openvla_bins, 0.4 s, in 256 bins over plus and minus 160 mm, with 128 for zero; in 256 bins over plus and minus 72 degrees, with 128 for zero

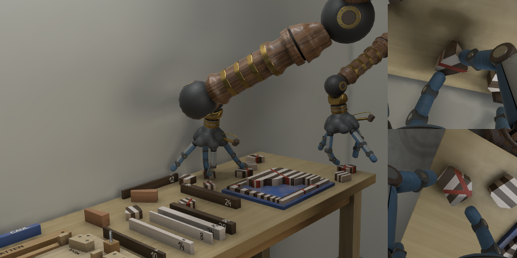R 583 108 1918, 20 96 21, -88 27 -38, 68, tips 0 -44 179, 146 0 157, 0 44 179, -146 0 158. L 54 154 1922, -6 92 38, 20 38 -90, 35, tips 0 26 178, 135 0 167, 1 -29 179, -135 0 167. Base. Camera 590, -4 -98 -21

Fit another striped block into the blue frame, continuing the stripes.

128 128 128 128 128 128 89 128 128 128 128 128 128 128 128 128 128 128 128 141 93 108 129 133 130 27 128 125 126 125 128 130 127 131 126 132 128 130 128 128 128
